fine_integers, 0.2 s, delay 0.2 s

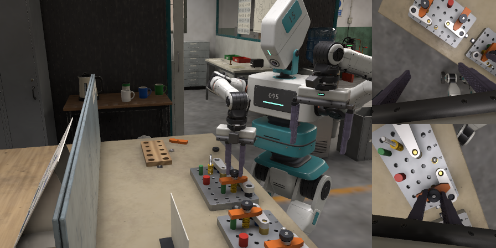R 520 86 954, -1 0 -100, -41 91 0, 33. L 499 360 1126, 0 0 -100, 17 -99 0, 128. Base. Camera 1408 741 1476, -67 -68 -30, -71 70 0
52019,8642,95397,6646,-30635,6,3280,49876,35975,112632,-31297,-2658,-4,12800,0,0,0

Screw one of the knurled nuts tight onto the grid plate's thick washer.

52015,8643,95387,-7608,-30415,-42,0,49893,35975,112610,-31298,-2659,0,12800,5,5,1
